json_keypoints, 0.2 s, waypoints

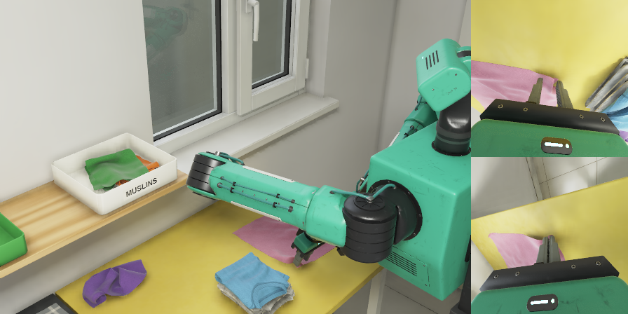R 425 -181 803, 41 1 -91, -91 0 -41, 1. L 418 37 803, 34 0 -94, 0 100 0, 28. Base. Camera -458 1077 1907, 65 -58 -49, -67 -75 0
{"right": {"points": [376.4, -182.3, 912.5, 434.9, -181.0, 807.2, 415.3, -181.0, 798.5]}, "left": {"points": [376.2, 36.7, 916.0, 417.6, 60.6, 803.3, 417.6, 12.6, 803.4]}, "base": [0.0, 0.0, 0.000]}

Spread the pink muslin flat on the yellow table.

{"right": {"points": [376.0, -181.1, 912.6, 452.9, -180.5, 815.5, 396.7, -180.9, 790.5]}, "left": {"points": [376.2, 36.2, 916.3, 417.4, 68.7, 803.7, 417.4, 4.3, 803.5]}}
